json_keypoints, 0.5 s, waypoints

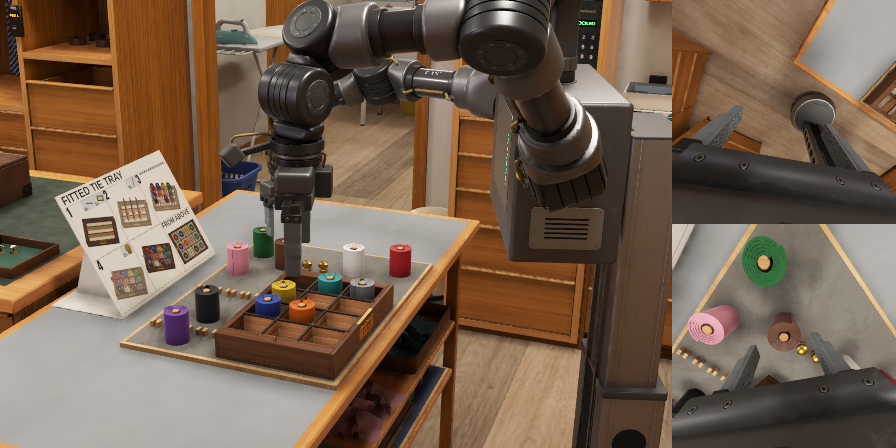R 585 -518 115, 0 0 -100, -77 -64 0, 72. L 449 473 445, 0 0 -100, 0 -100 0, 110. Base. Camera 328 1629 894, 6 -94 -34, -100 -6 0
{"right": {"points": [584.9, -518.9, 235.1, 620.5, -489.1, 115.2, 549.5, -547.6, 114.9]}, "left": {"points": [449.2, 473.0, 564.5, 449.2, 408.0, 444.5, 449.2, 538.0, 444.5]}, "base": [0.0, 0.0, 0.000]}

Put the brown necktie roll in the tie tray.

{"right": {"points": [585.0, -518.3, 192.8, 620.8, -488.9, 72.9, 549.8, -547.4, 72.7]}, "left": {"points": [449.0, 473.1, 564.5, 449.0, 408.1, 444.5, 449.0, 538.1, 444.5]}}
